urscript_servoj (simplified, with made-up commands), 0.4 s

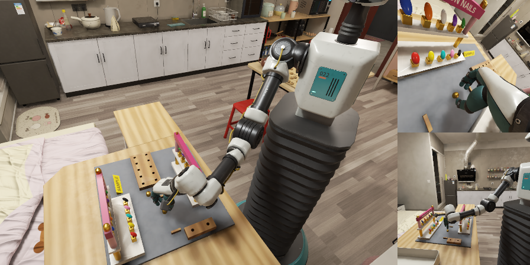R joints 40 0 47 -37 -88 91, 566 -334 66, 0 0 -100, 1 -100 0, 32, tips 15 24 125, 24 70 126, 6 70 125, -10 40 66, -21 39 59. Torso joints 452. Base. Camera 929 23 801, -67 -42 -62, -56 83 5
servoj([0.6989, -0.0062, 0.8242, -0.6534, -1.5305, 1.5931])
rq_move(171)
set_thumb([0.015, 0.024, 0.125])
set_index([0.024, 0.070, 0.126])
set_middle([0.006, 0.070, 0.125])
set_ring([-0.010, 0.040, 0.066])
set_little([-0.021, 0.039, 0.059])
set_torso([0.452])
set_base([0.000, 0.000, 0.0000])

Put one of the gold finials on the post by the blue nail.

servoj([0.6985, -0.0061, 0.7945, -0.6536, -1.5039, 1.6116])
rq_move(172)
set_thumb([0.015, 0.023, 0.125])
set_index([0.023, 0.070, 0.126])
set_little([-0.021, 0.040, 0.059])
